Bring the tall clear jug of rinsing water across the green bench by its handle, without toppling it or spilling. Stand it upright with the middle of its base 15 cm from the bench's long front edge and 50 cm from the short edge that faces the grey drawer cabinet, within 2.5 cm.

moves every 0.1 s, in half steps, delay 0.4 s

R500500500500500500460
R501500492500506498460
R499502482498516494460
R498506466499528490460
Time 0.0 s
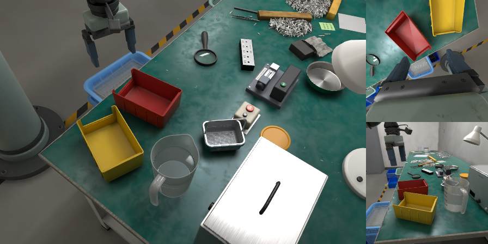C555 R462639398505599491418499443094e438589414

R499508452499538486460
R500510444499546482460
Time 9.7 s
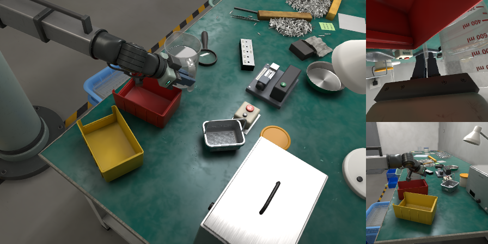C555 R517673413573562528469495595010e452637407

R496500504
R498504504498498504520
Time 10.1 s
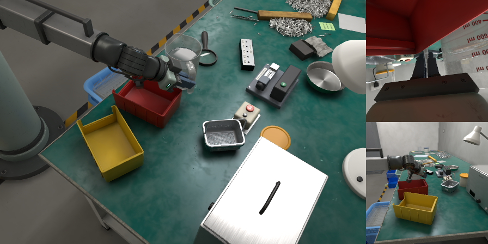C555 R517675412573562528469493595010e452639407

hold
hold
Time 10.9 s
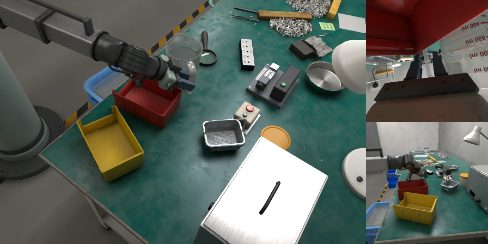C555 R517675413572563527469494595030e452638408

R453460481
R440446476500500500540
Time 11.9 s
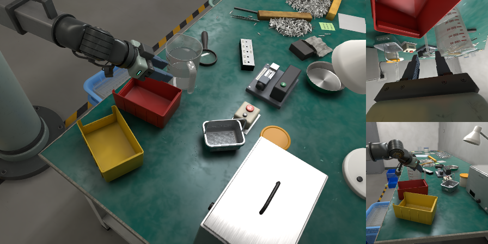C555 R498657405572563528469494595041e433621401

hold
hold
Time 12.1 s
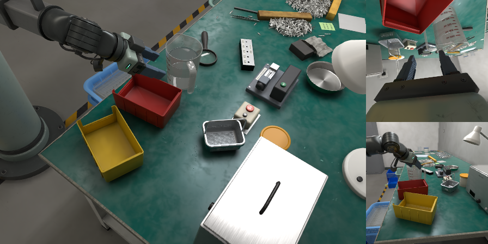C555 R492650403572564528469494595059e428615400

hold
hold
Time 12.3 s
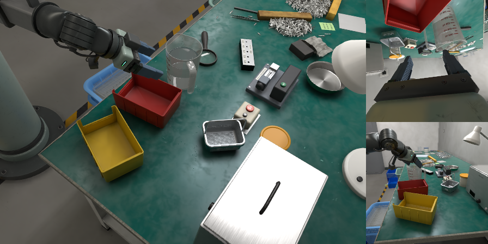C555 R489647402572564528469494595080e427614400

hold
hold
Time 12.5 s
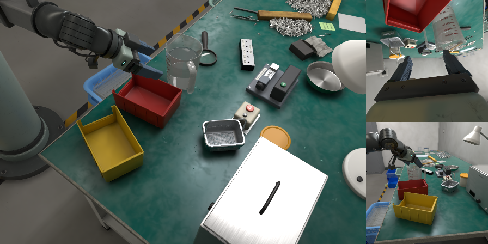C555 R489646402572564528469494595080e427613400

hold
hold
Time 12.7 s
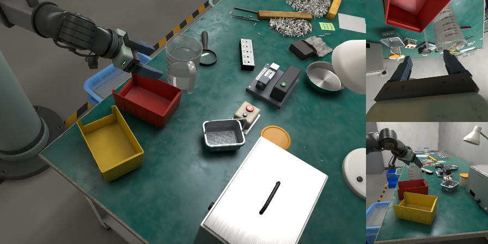C555 R489646402572564528469494595080e427614400

hold
hold
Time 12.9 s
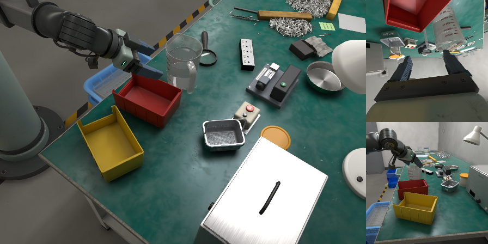C555 R489646402572564528469494595080e427614400

hold
hold
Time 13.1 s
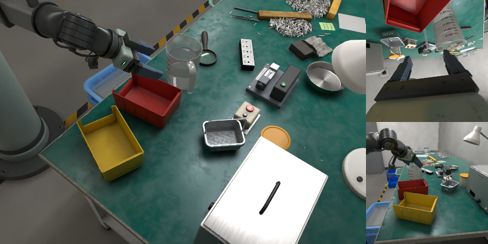C555 R489646402572564528469494595080e427614400

done
